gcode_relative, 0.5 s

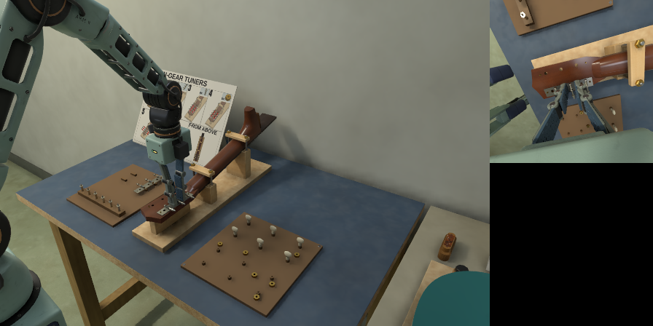R 486 103 99, 1 0 -100, 99 10 1, 18. Base. Camera -5 -602 672, 64 59 -50, 67 -74 -2

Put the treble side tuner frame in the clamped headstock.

G91 G1 X2.3 Y6.5 Z25.2 A0.0 B0.0 C0.0 S19.0
